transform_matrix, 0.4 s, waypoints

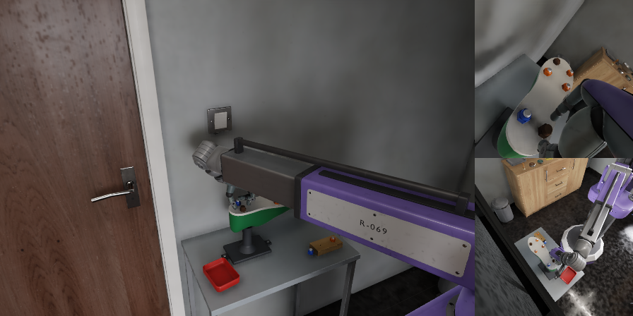R 708 120 217, 0 0 -100, -3 -100 0, 14, tips 15 24 122, 15 71 122, 6 36 87, -9 31 78, -19 32 71. Base. Camera -52 488 755, 83 -39 -41, -43 -90 -2
matrix: 0.999 -0.033 0.002 0.708 -0.033 -0.999 -0.003 0.120 0.002 0.003 -1.000 0.217; gripper: 0.014; thumb: 0.015 0.024 0.122; index: 0.015 0.071 0.122; middle: 0.006 0.036 0.087; ring: -0.009 0.031 0.078; little: -0.019 0.032 0.071
base: 0.000 0.000 0.000

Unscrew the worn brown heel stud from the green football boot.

matrix: 0.999 -0.033 -0.006 0.706 -0.033 -0.999 0.006 0.117 -0.006 -0.006 -1.000 0.204; thumb: 0.015 0.025 0.121; index: 0.015 0.072 0.122; ring: -0.008 0.031 0.078; little: -0.018 0.032 0.071
